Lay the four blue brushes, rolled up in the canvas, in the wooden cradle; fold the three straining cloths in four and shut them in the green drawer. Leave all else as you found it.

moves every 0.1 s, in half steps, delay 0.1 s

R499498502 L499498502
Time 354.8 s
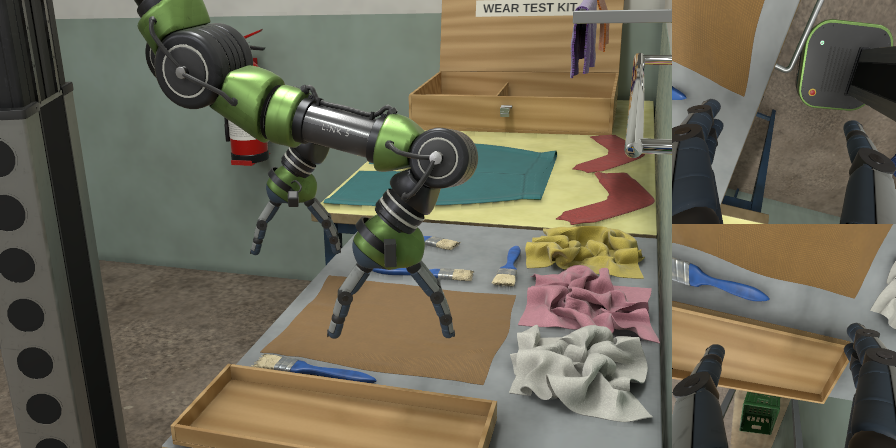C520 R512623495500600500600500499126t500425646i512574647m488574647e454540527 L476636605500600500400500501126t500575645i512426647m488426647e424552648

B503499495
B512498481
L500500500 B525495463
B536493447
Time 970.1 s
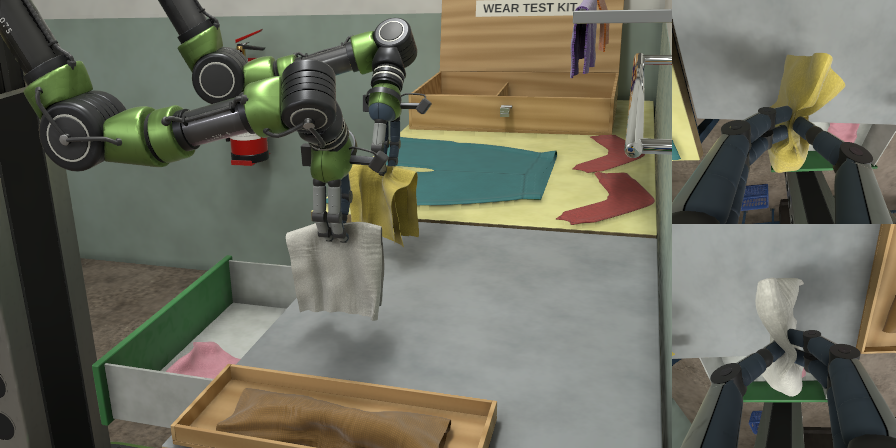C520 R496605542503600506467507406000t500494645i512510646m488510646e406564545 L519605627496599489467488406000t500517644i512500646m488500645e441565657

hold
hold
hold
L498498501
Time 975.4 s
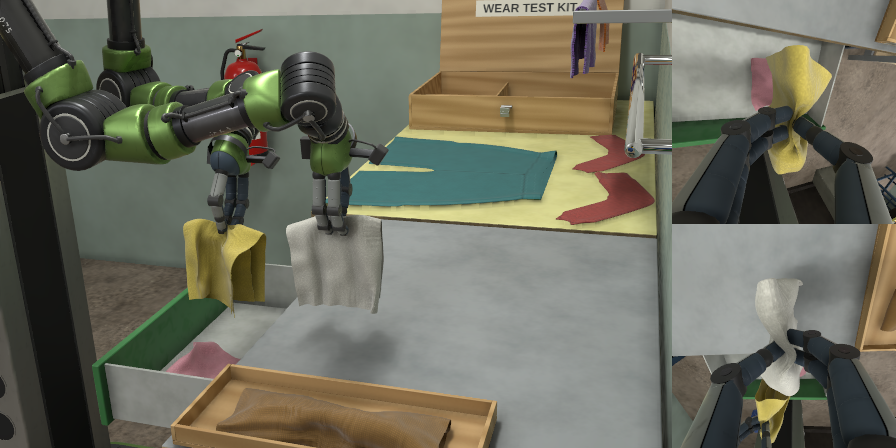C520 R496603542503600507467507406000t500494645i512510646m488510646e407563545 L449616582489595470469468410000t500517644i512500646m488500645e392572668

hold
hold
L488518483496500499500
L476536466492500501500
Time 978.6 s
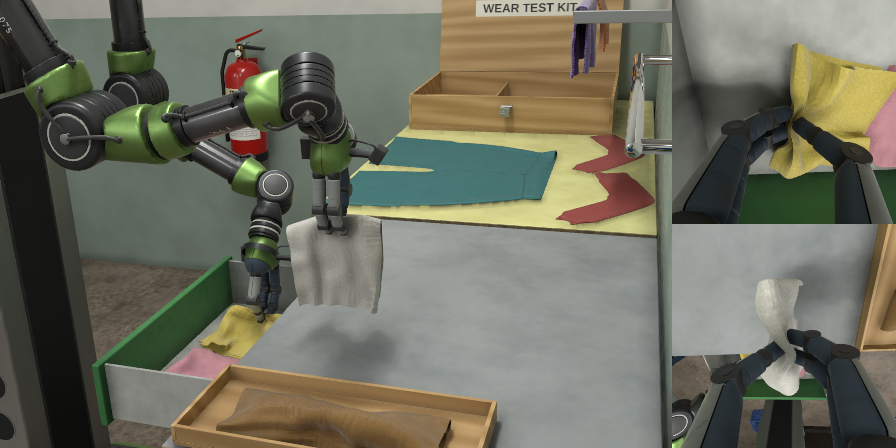C520 R496603542503600507467507406000t500494645i512510646m488510646e407564545 L457674616497599489467489406000t500517644i512500646m488500645e397573662

hold
L501500504502500499500t500482492i500515492
L503502508504500499500t500488495i500506496m500504497
L504502511506500498500t500500499i500488500m500487501
L503502514t500509502i500477501m500478502
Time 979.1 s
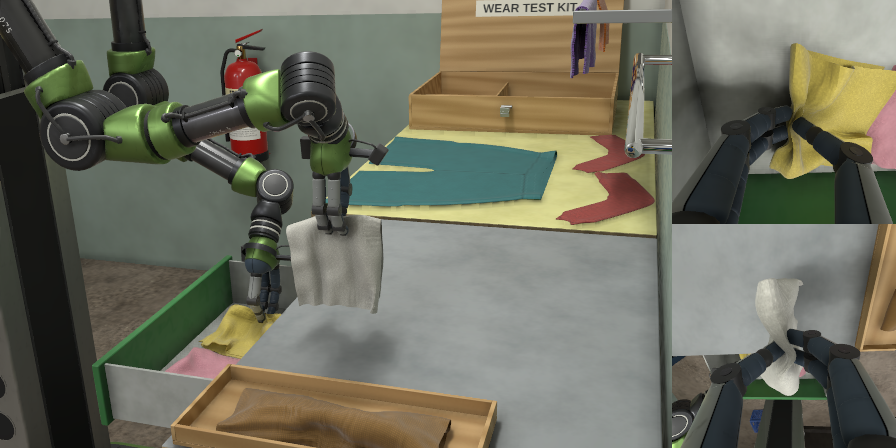C520 R496603542503600507467507406000t500494645i512510646m488510646e407564545 L458674616497600491467490406000t500517644i512500646m488499645e397573662

L503500514506500498500t500512503i500479501m500479502
L503500514t500510502i500482501m500484501
L503500514506500498500t500504500i500491500
L503500514
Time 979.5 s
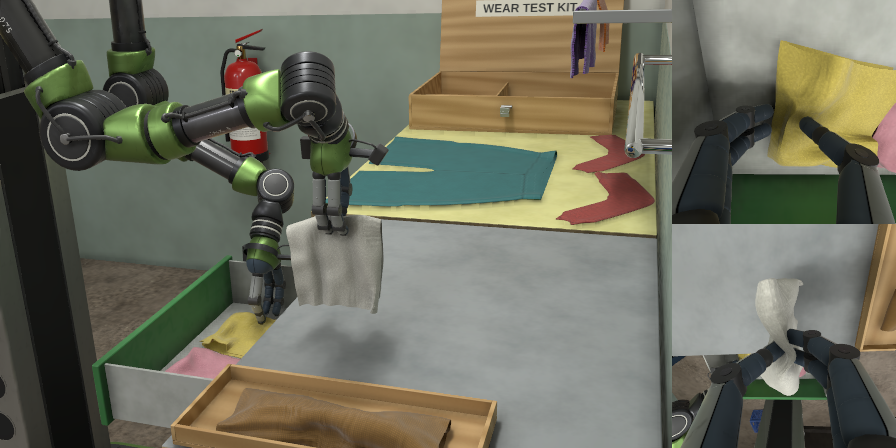C520 R496603542503600507467507406000t500494645i512510646m488510646e407564545 L458674618498600494467493406031t500527646i512478647m488478647e397573662

L503500516504500499500m500499500
L503500514504500499500
hold
L502498506
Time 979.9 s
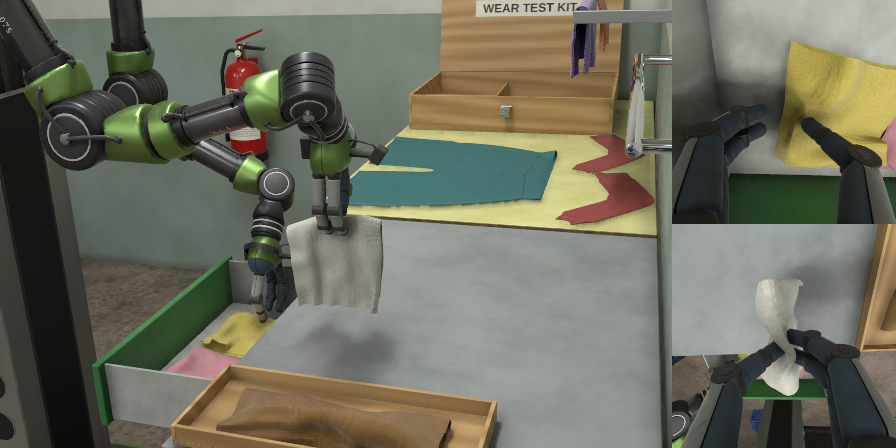C520 R496603542503600507467507406000t500494645i512510646m488510646e407564545 L459675621498600496467495406036t500527645i512474647m488474647e397573662

hold
hold
hold
L498478501501500497500t500496500i500504500m500504500
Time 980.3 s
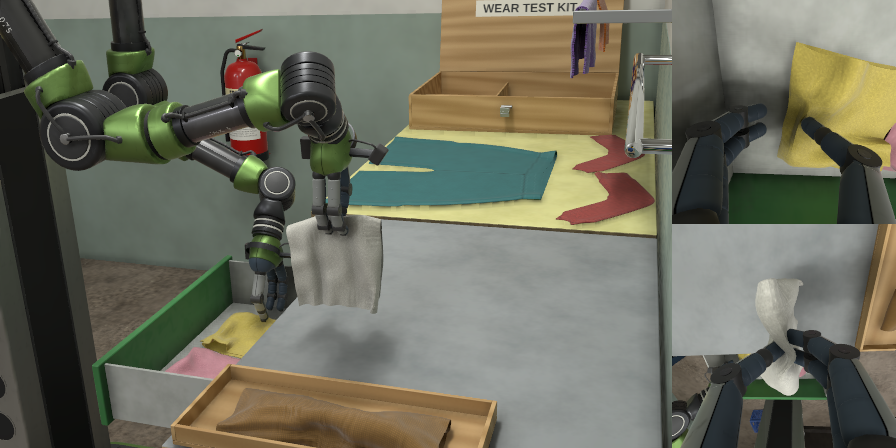C520 R496603542503600507467507406000t500494645i512510646m488510646e407564545 L459674621499600497467496406036t500528645i512474647m488474647e397573662

L496452499t500497499i500503499m500503499
L496418499504500499500t500490497i500508498m500508498
L493396498506500498500t500499500i500501500m500501500
L485394499505506496500t500494499i500505499m500505499
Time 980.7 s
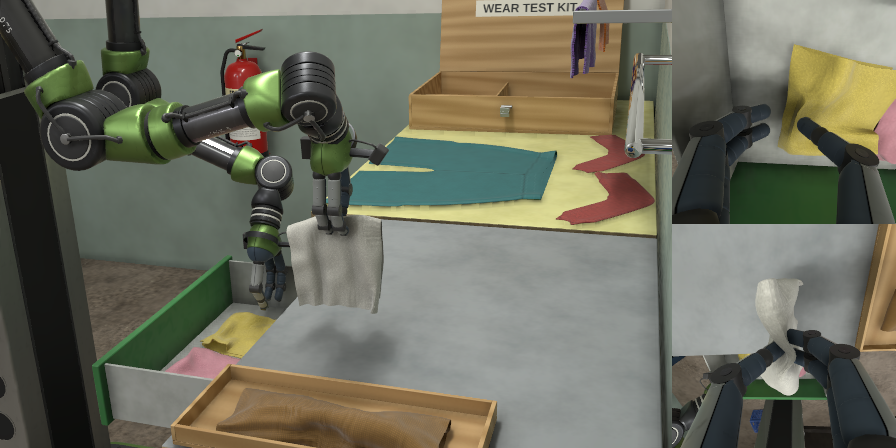C520 R496603542503600507467507406000t500494645i512510646m488510646e407564545 L459667621500600498467498406025t500521644i512479645m488479645e393572663

L474404498506514494500t500502502i500499501m500499501
L464428500503526490500t500498500i500502500m500502500
L460448499502538489500t500503501i500498501m500498501
L456464501500544487500
